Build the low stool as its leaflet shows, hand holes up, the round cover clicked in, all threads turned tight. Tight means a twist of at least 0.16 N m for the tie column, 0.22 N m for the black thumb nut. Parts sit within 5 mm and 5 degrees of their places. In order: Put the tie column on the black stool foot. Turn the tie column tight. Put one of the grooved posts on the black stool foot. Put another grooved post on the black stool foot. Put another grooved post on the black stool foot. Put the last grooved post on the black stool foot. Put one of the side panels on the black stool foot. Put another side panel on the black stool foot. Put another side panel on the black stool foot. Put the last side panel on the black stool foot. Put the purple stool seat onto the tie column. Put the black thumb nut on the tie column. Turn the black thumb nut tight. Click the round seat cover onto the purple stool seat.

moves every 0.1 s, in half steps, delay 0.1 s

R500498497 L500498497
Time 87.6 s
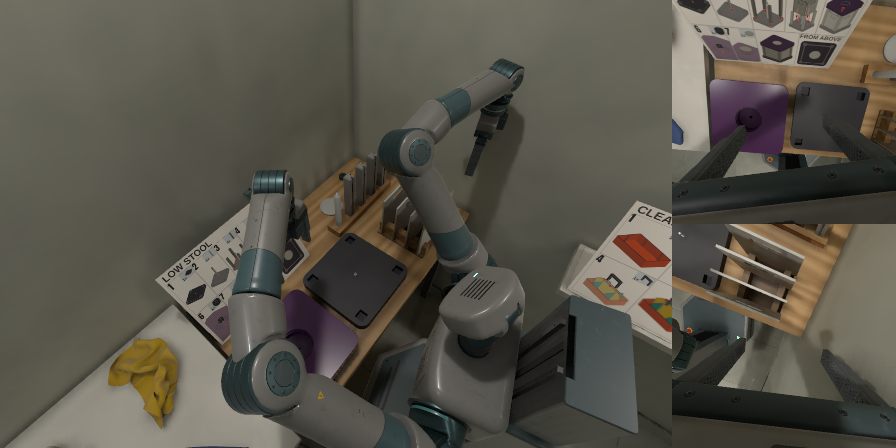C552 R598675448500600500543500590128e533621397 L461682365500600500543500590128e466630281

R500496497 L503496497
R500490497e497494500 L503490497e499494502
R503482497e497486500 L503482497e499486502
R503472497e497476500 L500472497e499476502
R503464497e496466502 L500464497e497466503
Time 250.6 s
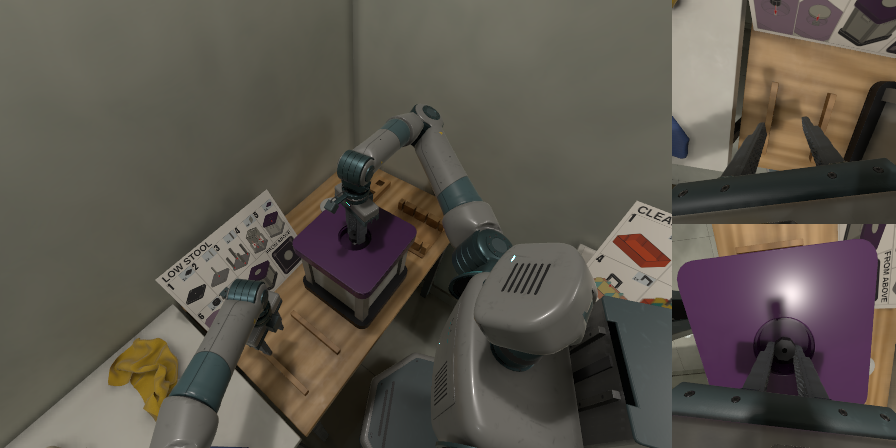C552 R504695391500600500441500581032e555646455 L444724326500600500534500594060e440633244

hold
hold
R502500499
hold
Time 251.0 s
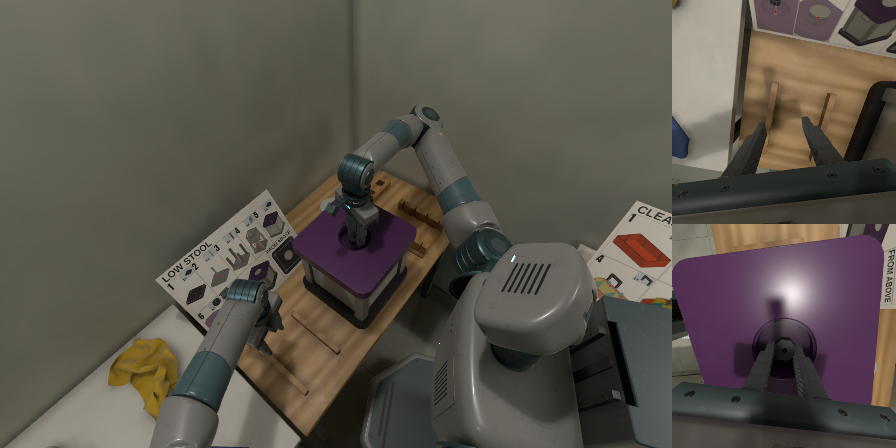C552 R504697391500600500441500581032e555647455 L444724326500600500534500594060e440633244

R502498499501500502500
hold
hold
R500504497
R502508496500508500500
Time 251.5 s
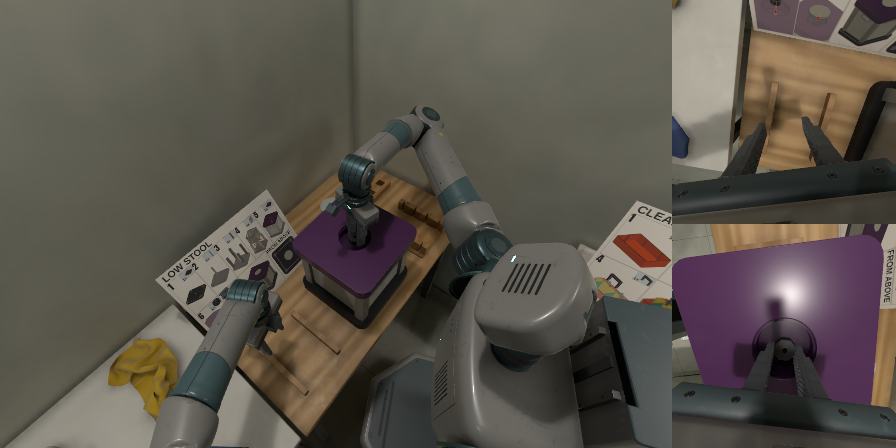C552 R504697391500600500441500581032e555647455 L444724326500600500534500594060e440633244

R503508495500544500500
R502504493500588500500e503490500
R502502490500622500500
R502502490500638500500
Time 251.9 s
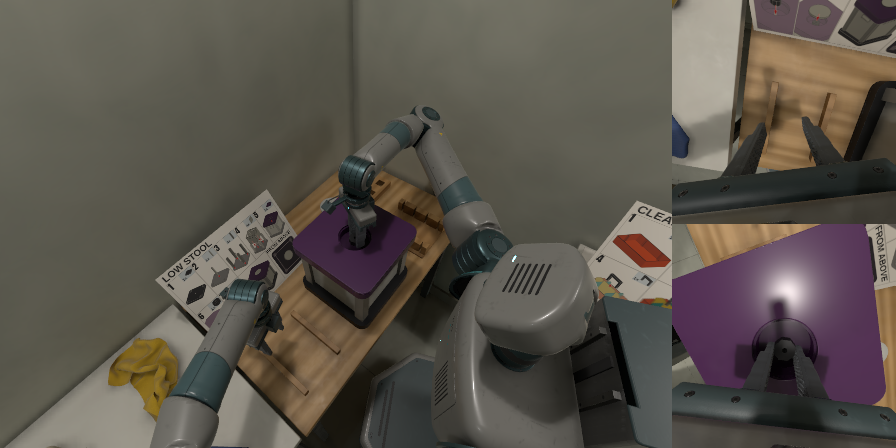C552 R504698390500600500466500594032e555647455 L444723326500600500534500594060e440633244

R500502490500644500500
R500502490500644500500e496484495
R497502490500646500500
R495502491501646502500
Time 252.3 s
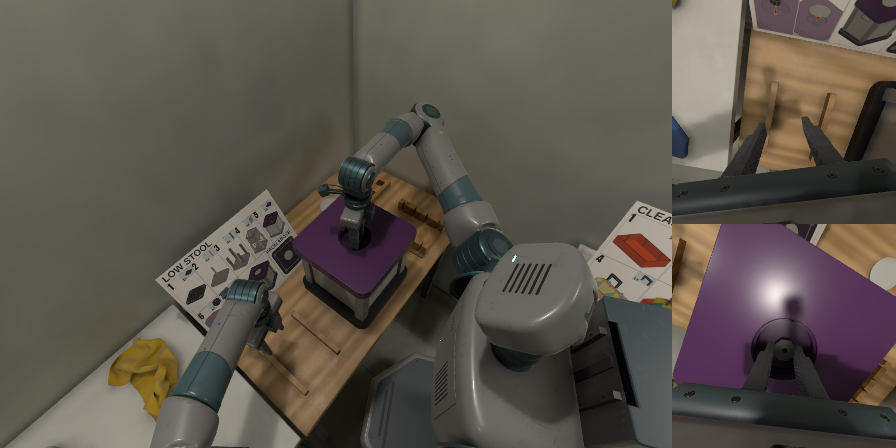C552 R504698389500600500552500585032e555644455 L444724326500600500534500594060e440634244

R494502492500646500500
R492502493500644500500e495486497
R493502495500644500500e495484494
R492502496500644500500e499482496
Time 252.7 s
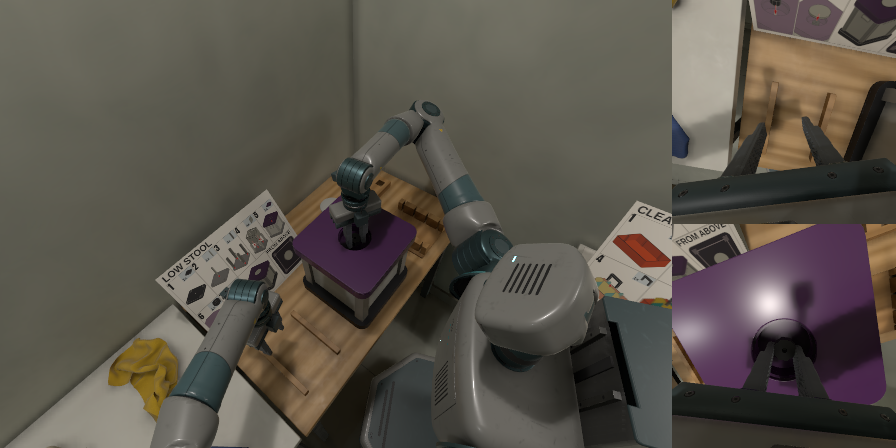C552 R503698388500600500598500521032e554641454 L444723326500600500534500594060e440633244

R493502498500646500500e499486496
R492502499500646500500
R493502501500646500500
R494502502500646500500e503488497
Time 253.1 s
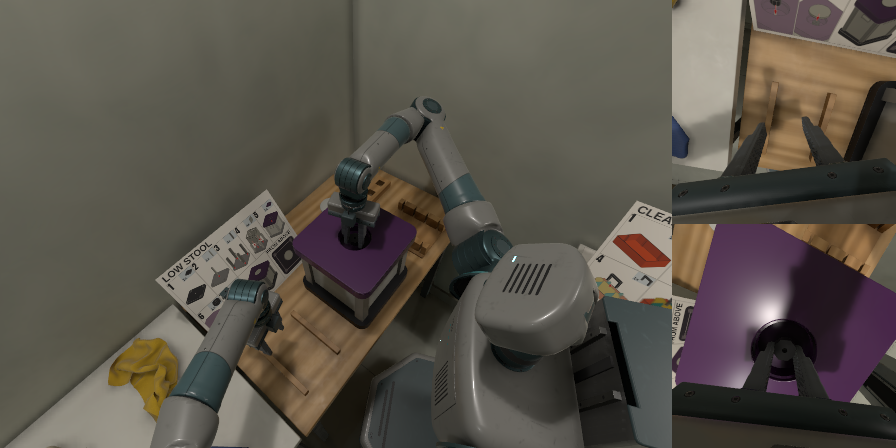C552 R502698388500600500588500452032e555639454 L444724326500600500534500594060e440634244

R495502504500646500500
R495502504500646500500
R498502504500646500500e509486498
R499502506500644500500
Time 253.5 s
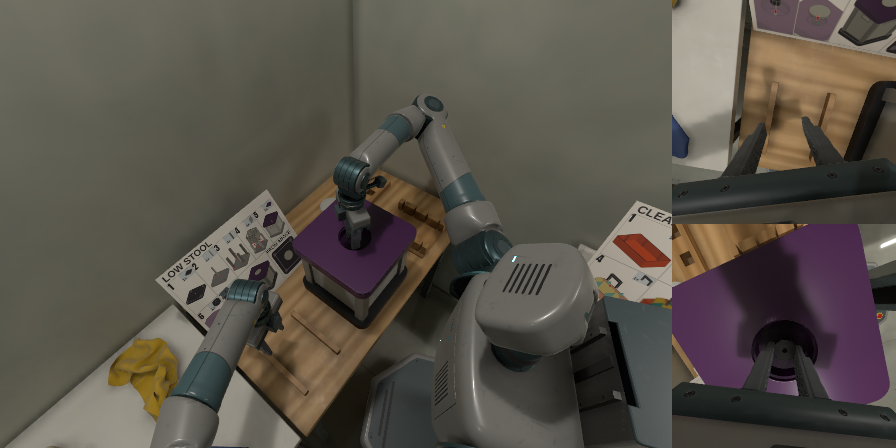C552 R501698389500600500516500401032e556637454 L444724326500600500534500594060e440634244

R501502504500644500500
R504502505500646500500
R504502505500646500500e510490500
R505502503500646500500
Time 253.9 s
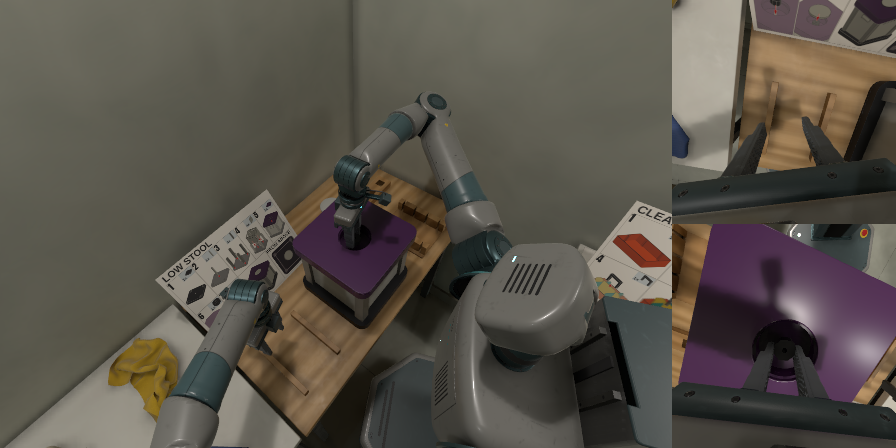C552 R501698390500600500448500414032e557636453 L444724326500600500534500594060e440634244

R506502501500646500500
R507502499500646500500e510490500
R507502499500646500500
R507502497500638500500e507486497
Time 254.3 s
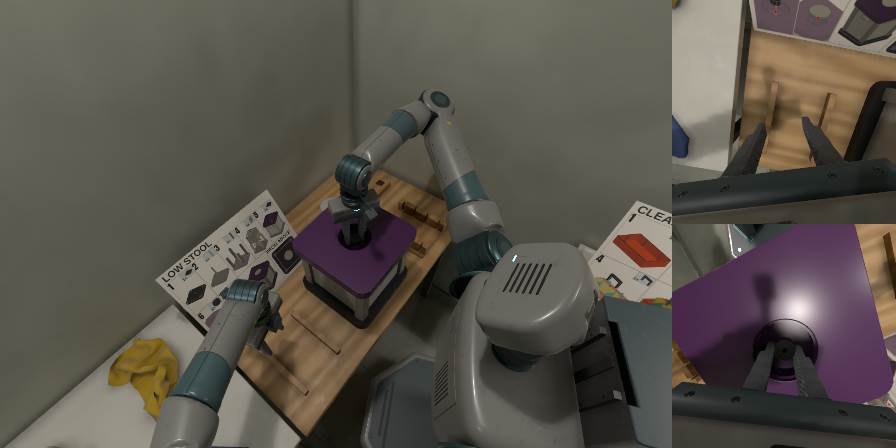C552 R502698391500600500402500479032e559634453 L444724326500600500534500594060e440633244

R505502496500600500500e506488498
hold
R500502497498524501500
hold
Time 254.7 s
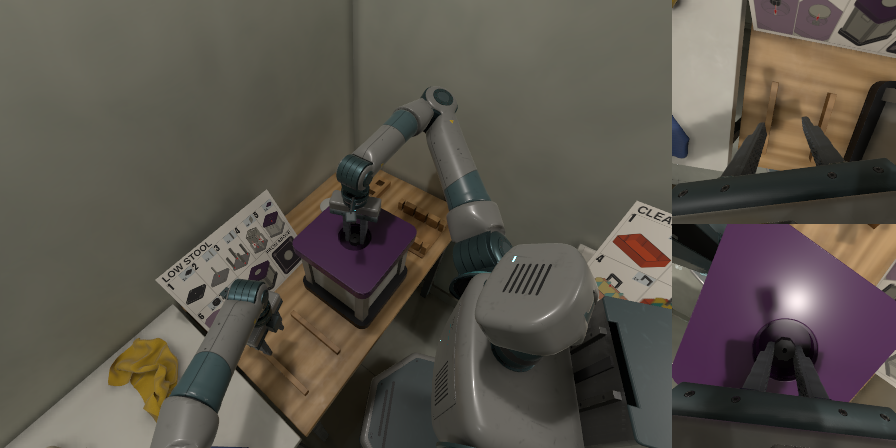C552 R503698391500600500405500530032e561632453 L444724326500600500534500594060e440634244

hold
hold
hold
R500502497500500500510
hold
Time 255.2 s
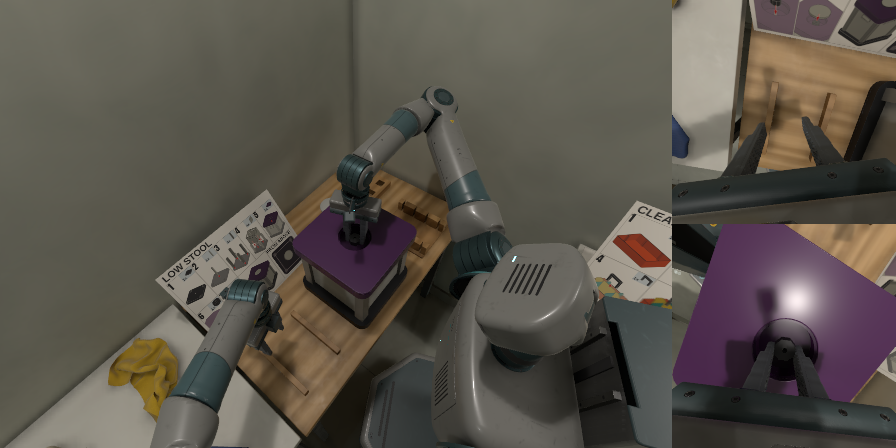C552 R503698391500600500405500533032e561632453 L444724326500600500534500594060e440634244

R500502497
hold
R502498496498476501500
R502498496498434501500
